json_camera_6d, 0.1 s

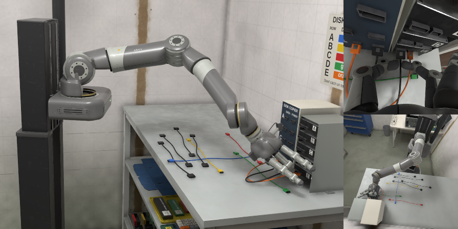R 408 204 1518, 66 73 19, 28 0 -96, 4, tips 0 -16 157, 30 125 157, 0 11 159, -30 120 161. Base. Camera 613, 5 -97 -26
{"arm": {"position": [0.408, 0.204, 1.518], "rotation": [0.697, -0.689, 0.198, 0.277, 0.004, -0.961], "gripper": 0.004, "thumb": [0.000, -0.016, 0.157], "index": [0.030, 0.125, 0.157], "middle": [0.000, 0.011, 0.159], "ring": [-0.030, 0.120, 0.161]}, "base": [0.000, 0.000, 0.000]}

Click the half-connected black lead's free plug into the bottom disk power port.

{"arm": {"position": [0.412, 0.205, 1.519], "rotation": [0.697, -0.688, 0.199, 0.276, 0.002, -0.961], "gripper": 0.006, "thumb": [0.000, -0.016, 0.158], "index": [0.030, 0.125, 0.157], "middle": [0.000, 0.014, 0.160], "ring": [-0.030, 0.124, 0.157]}, "base": [0.000, 0.000, 0.000]}
